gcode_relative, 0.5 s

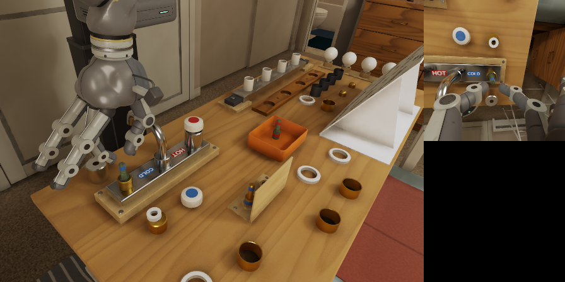R 562 -346 134, 1 -11 -99, 4 -99 11, 19, tips 0 -24 175, 30 123 158, 0 18 177, -30 123 159. Base. Camera 955 -540 468, -53 61 -60, 73 68 4

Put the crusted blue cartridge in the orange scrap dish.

G91 G1 X-1.2 Y-0.3 Z-6.2 A0.0 B0.0 C0.0 S23.5
